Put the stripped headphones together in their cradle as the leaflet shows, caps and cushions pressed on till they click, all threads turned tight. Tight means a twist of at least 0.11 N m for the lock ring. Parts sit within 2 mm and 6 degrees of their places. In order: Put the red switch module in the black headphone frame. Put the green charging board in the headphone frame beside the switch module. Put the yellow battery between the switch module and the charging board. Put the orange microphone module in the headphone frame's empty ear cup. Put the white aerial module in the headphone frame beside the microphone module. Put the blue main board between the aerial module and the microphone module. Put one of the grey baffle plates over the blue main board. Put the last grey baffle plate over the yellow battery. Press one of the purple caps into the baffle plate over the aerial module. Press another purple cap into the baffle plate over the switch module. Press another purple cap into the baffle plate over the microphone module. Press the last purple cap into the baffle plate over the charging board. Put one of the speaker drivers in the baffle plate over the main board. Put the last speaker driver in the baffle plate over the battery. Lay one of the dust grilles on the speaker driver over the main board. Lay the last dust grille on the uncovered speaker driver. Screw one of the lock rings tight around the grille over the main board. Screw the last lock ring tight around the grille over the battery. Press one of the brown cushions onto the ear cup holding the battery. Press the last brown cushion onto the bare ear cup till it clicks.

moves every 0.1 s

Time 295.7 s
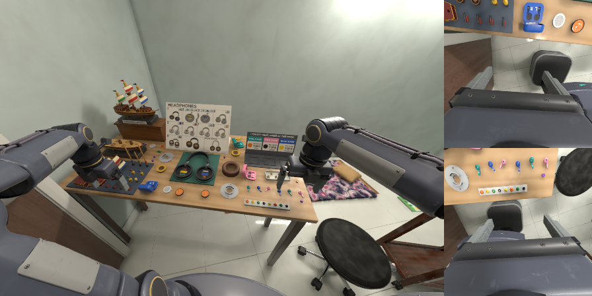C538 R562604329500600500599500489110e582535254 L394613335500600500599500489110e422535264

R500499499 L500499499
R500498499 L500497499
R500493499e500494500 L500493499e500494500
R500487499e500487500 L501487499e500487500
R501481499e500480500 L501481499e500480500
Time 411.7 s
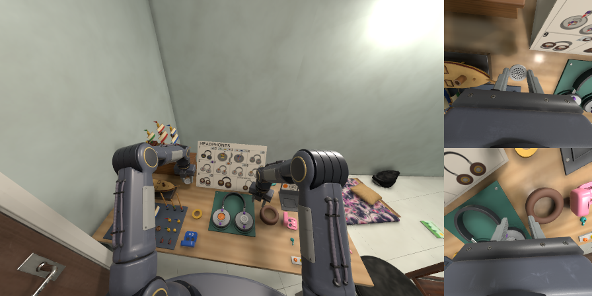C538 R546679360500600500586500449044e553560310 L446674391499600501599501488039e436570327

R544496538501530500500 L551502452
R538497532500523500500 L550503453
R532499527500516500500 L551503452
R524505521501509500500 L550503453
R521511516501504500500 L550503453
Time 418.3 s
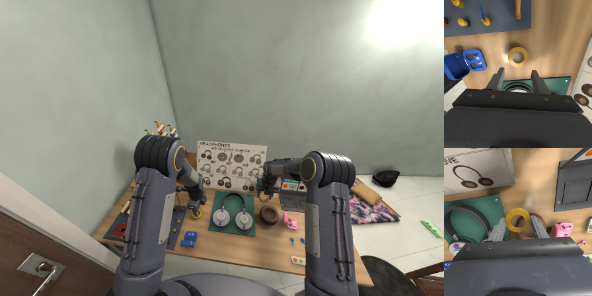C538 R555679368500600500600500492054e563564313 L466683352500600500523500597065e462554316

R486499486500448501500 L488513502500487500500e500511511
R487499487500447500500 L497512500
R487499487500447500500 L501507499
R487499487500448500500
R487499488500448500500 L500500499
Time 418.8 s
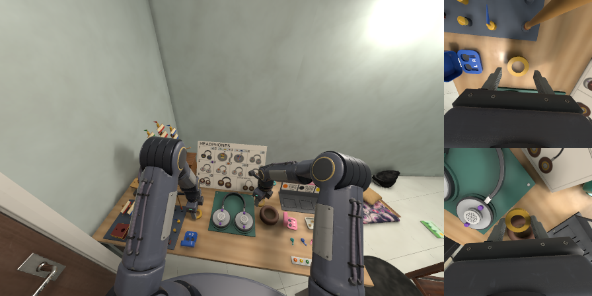C538 R548679362500600500565500576054e569563311 L463688352500600500512500599069e462558319

R487500488500448500500
R487500488500448500500
R487499488500448500500
R487499488500449500500
R487499487500448500500
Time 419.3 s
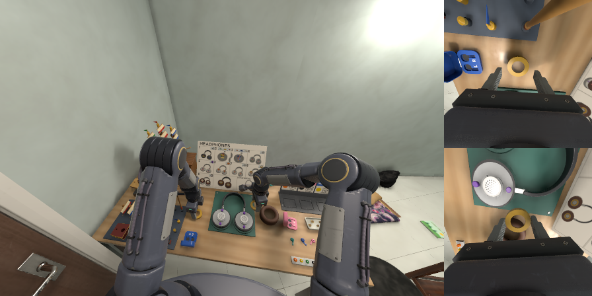C538 R541679356500600500478500598054e574565311 L463688353500600500512500599069e462558319

R487500487500448500500 L500499499
R486500487500448500500
R486500487500448500500
R485500485500448500500
R484500485500448501500
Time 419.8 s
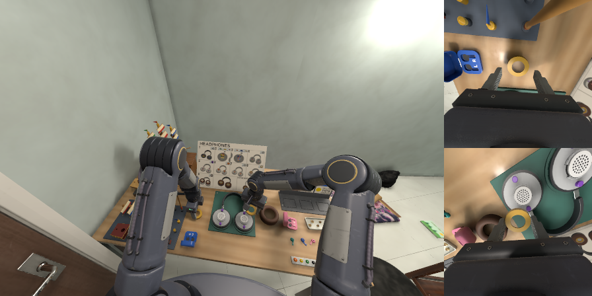C538 R534679349500600500409500541054e577567311 L463688353500600500512500599069e462558319

R483500484500449501500
R482501483500451500500
R484504484501461500500
R490508490500477500500
R496509496500491500500
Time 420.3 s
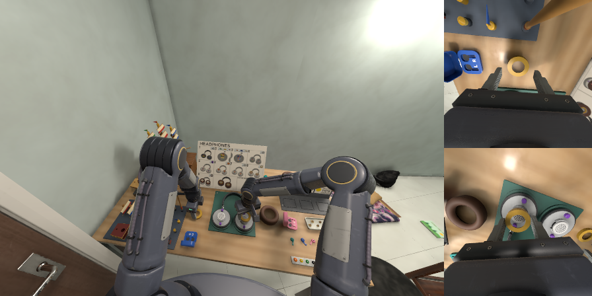C538 R527681342500600500405500469054e578570313 L463688353500600500512500599069e462558319

R499506498500497500500
hold
R500500499
hold
hold
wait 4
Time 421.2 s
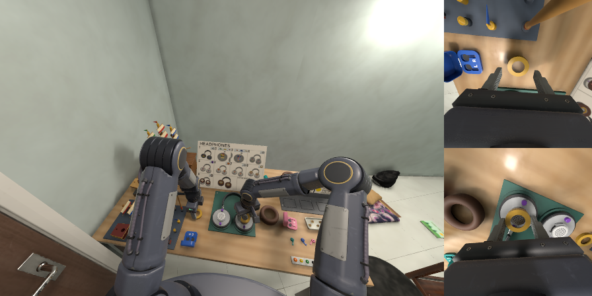C538 R527683342500600500406500466054e577571314 L463688353500600500512500599069e462558319

R499502499
R499505499
R499505499
R500504499
R500504499
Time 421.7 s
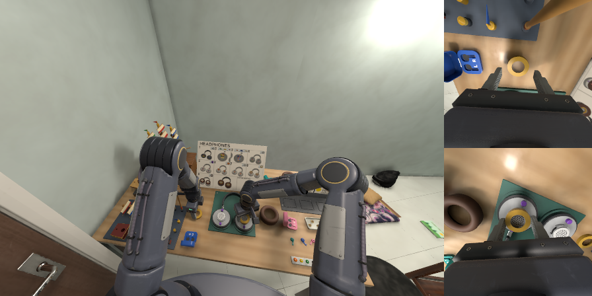C538 R526685342500600500406500466054e577573315 L463688353500600500512500599069e462558319

R500505499
R500503499
hold
hold
R500501499500512500500
R500501499500525500500
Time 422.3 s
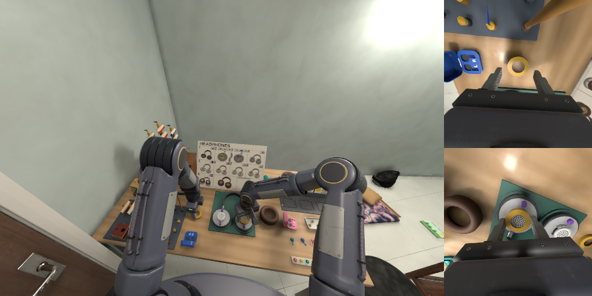C538 R526686342500600500404500472054e576573315 L463688353500600500512500599069e462558319

R500501499500537500500
R500501499500545500500e490495500
R500501499500550500500
R500501499500549500500
R500501499500543500500
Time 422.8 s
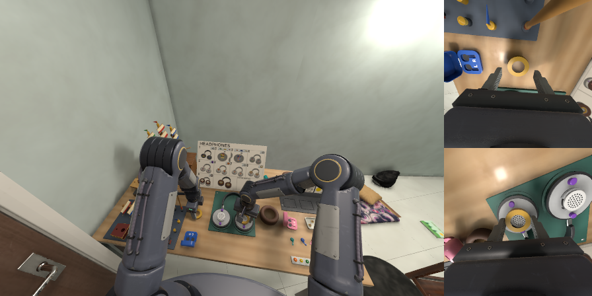C538 R526686342500600500411500546054e571569315 L463688353500600500512500599069e462558319

R500501499500532500500
R500501499500508500500
R500501499500484500500
R500501499500466500500
R500501499500456500500
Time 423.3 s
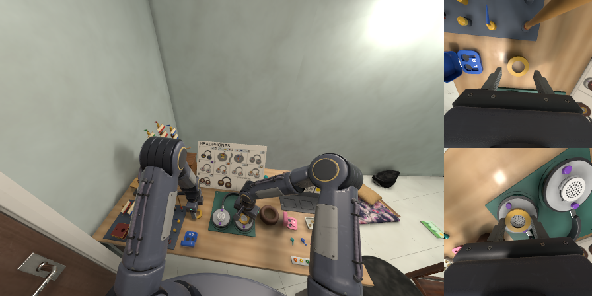C538 R526686342500600500412500548054e571569314 L463688353500600500512500599069e462558319

R500501499500451500500
R500501499500452500500
R500501499500457500500
R500501499500467500500
R500501499500477500500
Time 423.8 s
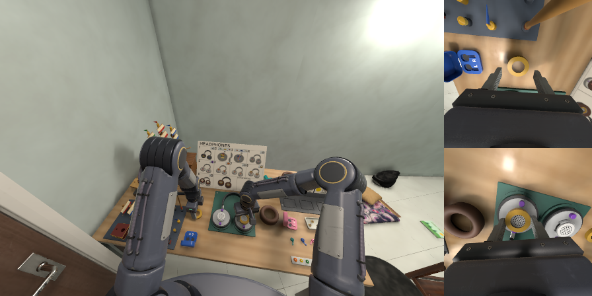C538 R526686342500600500403500475054e576573315 L463688353500600500512500599069e462558319

R500500499500485500500
hold
R500498499
hold
R500497499
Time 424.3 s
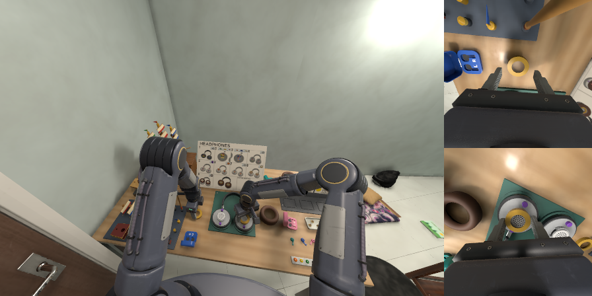C538 R526686342500600500407500462054e577573315 L463688353500600500512500599069e462558319

hold
hold
R501500500
R502500500
hold
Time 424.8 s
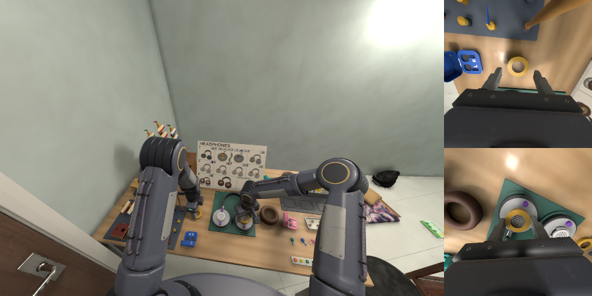C538 R527685342500600500407500462054e578573315 L463688353500600500512500599069e462558319

R502499499
hold
hold
R499499499
R498499499
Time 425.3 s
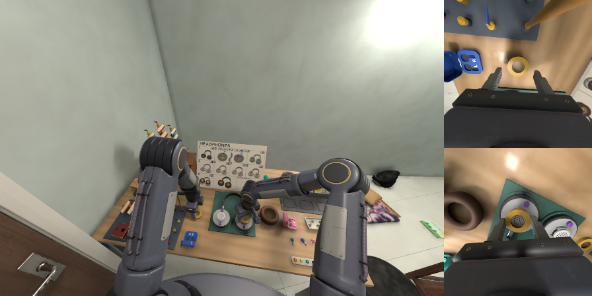C538 R527685342500600500407500462054e578573315 L463688353500600500512500599069e462558319

R497499499
R497499499
hold
hold
R500499499
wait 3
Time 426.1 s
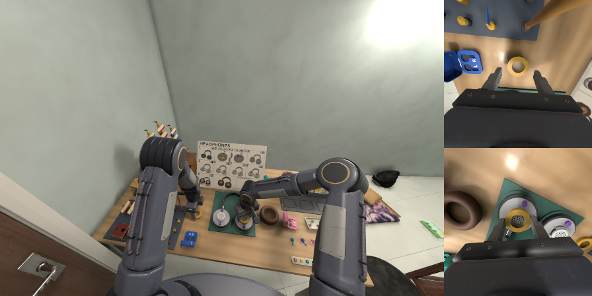C538 R526685342500600500407500462054e577573315 L463688353500600500512500599069e462558319

R500500498501499499500
R500502498
R500504499
R500504499
hold
hold
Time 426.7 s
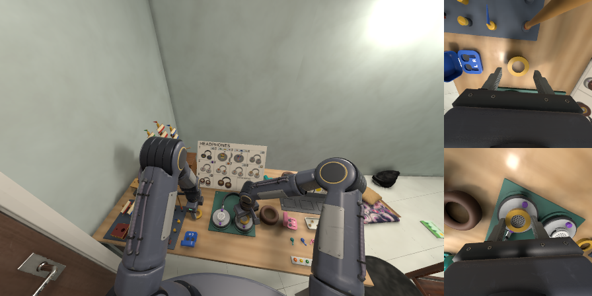C538 R526686342500600501408501461054e577573316 L463688353500600500512500599069e462558319

R500501499500508500500
R500501499500516500500
R500501499500527500500
R500501499500536500500
R500501499500546500500
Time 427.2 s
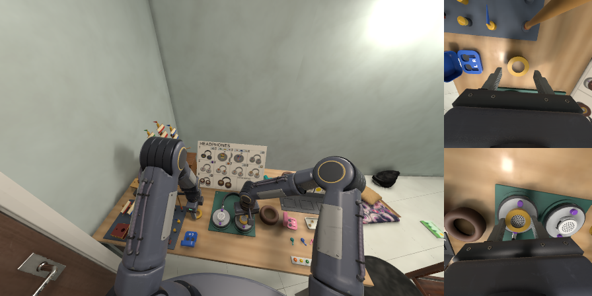C538 R526686342500600500400500495054e574571315 L463688353500600500512500599069e462558319

R500501499500551500500
R500501499500555500500
R500501499500556500500e485492499
R500501499500555500500
R500501499501556500500
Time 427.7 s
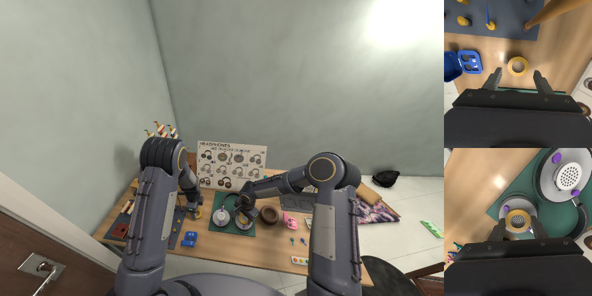C538 R526686342500600500438500578054e567566314 L463688353500600500512500599069e462558319

R500501499501555500500
R500501499500555500500
R500501499500555500500
R500501499501555500500
R500501499501555500500
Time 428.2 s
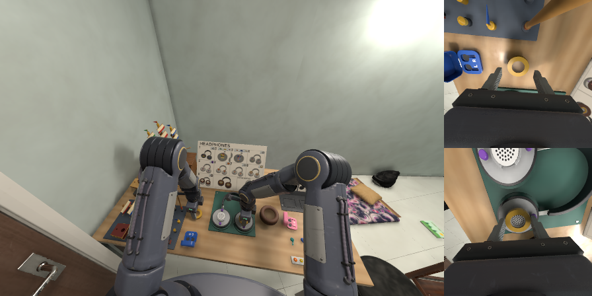C538 R526686342501600500528500596054e557562312 L463688353500600500512500599069e462558319

R500501499501556500500
R500501499501555500500
R500501499501555500500
R500501499501556500500
R500501499500556500500
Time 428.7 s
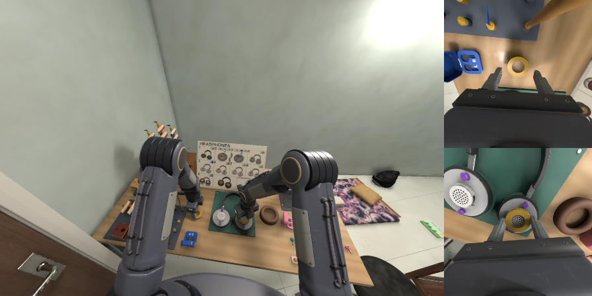C538 R526686342500600500592500539054e546559309 L463688353500600500512500599069e462558319

R500501499500555500500
R500501499500555500500
R500501499501555500500
R500501499501555500500
R500501499500555500500
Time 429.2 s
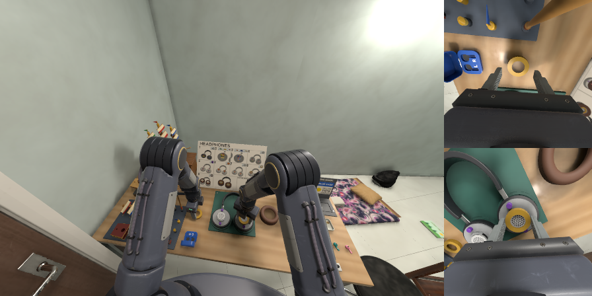C538 R526686342500600501578500438054e535558307 L463688353500600500512500599069e462558319

R500501499500555500500
R500501499500556500500
R500501499500556500500
R500501499501555500500
R500501499501556500500
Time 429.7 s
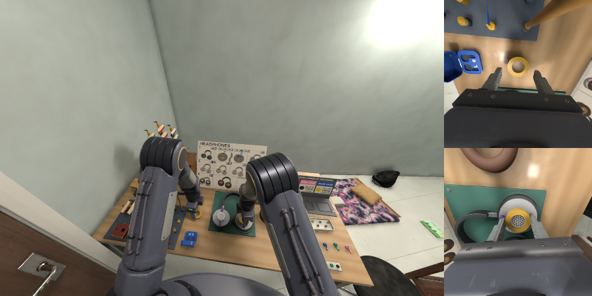C538 R526686342500600500492500400054e524559304 L463688353500600500512500599069e462558319

R500501499500555500500
R500501499500555500500e480507495
R500501499501556500500
R500501499501553500500
R500501499501547500500
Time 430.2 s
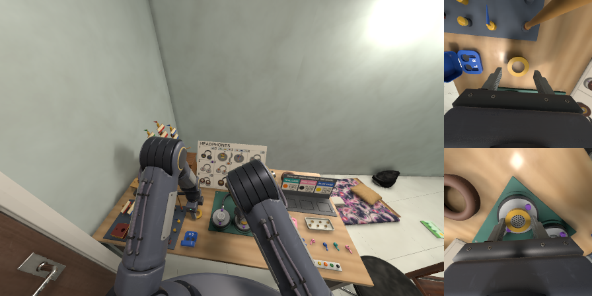C538 R526686342500600500414500449054e513562300 L463688353500600500512500599069e462558319

R500501499500537500500
R500501499500522500500
hold
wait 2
R500500499
R500499499500499500510
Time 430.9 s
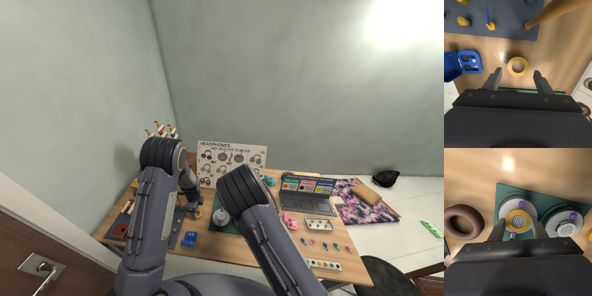C538 R526686342500600500402500482054e509564299 L463688353500600500512500599069e462558319

R500499499500499500509
hold
hold
R500500499501498500500
R500499499500484500500
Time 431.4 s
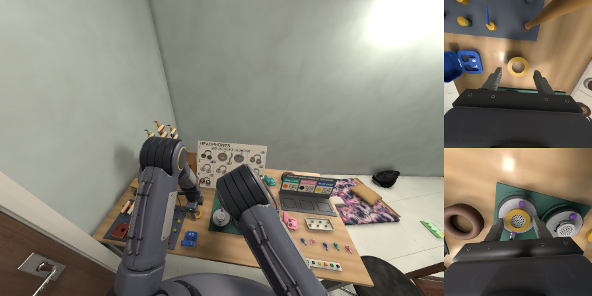C538 R526686342500600500402500480063e509564299 L463688353500600500512500599069e462558319

R501499498500468500500
R501499499500453500500
R501500499500446500500
R500499500500442500500
R500499499500442500500
